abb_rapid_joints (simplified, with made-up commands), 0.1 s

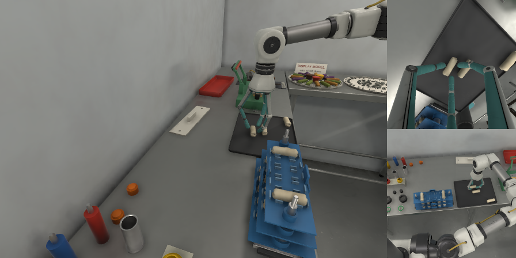R joints 117 69 -119 90 -84 80 7, 537 -414 35, 0 -1 -100, -98 -21 0, 38, tips 0 -25 200, 22 13 200, -22 13 200. Torso joints 260. Base. Camera 488 263 414, 35 -78 -52, -92 -40 -2
MoveAbsJ [116.8,69.3,-119.0,90.4,-83.6,80.1,7.0], v10, fine, tool0;
g_MoveTo 37.8;
Set_thumb [0.0,-24.9,199.6];
Set_index [21.9,12.8,199.8];
Set_middle [-22.1,12.8,199.6];
Set_torso [260.2];
Set_base [0.0,0.0,0.0];

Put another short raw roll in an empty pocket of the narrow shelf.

MoveAbsJ [115.3,69.2,-119.2,90.3,-84.1,78.4,7.0], v100, fine, tool0;
g_MoveTo 27.1;
Set_thumb [0.0,-19.6,199.6];
Set_index [16.7,9.7,199.8];
Set_middle [-17.2,9.9,199.6];
Set_base [0.0,-0.1,0.0];
